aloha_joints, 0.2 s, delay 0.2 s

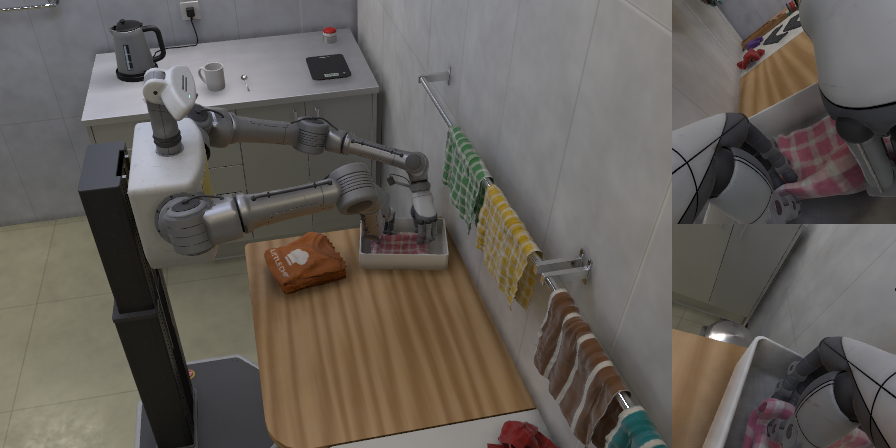R joints 96 11 -132 79 28 -6 93, 621 151 33, -1 -5 -100, 46 89 -5, 11, tips 16 37 133, 26 64 135, 6 65 134, -11 64 132. L joints 63 29 -58 51 106 -64 -67, 747 124 33, -2 -6 -100, -6 100 -6, 13, tips 16 -37 134, 25 -65 136, 6 -66 135, -11 -66 132. Torso joints 764. Base. Camera 240 -1406 1400, 12 76 -63, 98 -18 -3
[1.099, 0.510, -1.013, 0.889, 1.847, -1.111, -1.176, 0.12, 0.016, -0.037, 0.134, 0.025, -0.065, 0.136, 0.006, -0.066, 0.135, -0.011, -0.066, 0.132, 1.680, 0.200, -2.296, 1.383, 0.489, -0.097, 1.622, 0.11, 0.016, 0.037, 0.133, 0.026, 0.064, 0.135, 0.006, 0.065, 0.134, -0.011, 0.064, 0.132, 0.764, 0.000, 0.000, 0.000]

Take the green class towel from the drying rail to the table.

[1.101, 0.528, -1.021, 0.930, 1.834, -1.103, -1.145, 0.24, 0.015, -0.030, 0.134, 0.025, -0.071, 0.135, 0.006, -0.071, 0.135, -0.011, -0.071, 0.132, 1.683, 0.216, -2.283, 1.399, 0.482, -0.101, 1.621, 0.24, 0.015, 0.030, 0.134, 0.025, 0.071, 0.135, 0.006, 0.071, 0.135, -0.011, 0.071, 0.132, 0.764, 0.000, 0.000, 0.000]
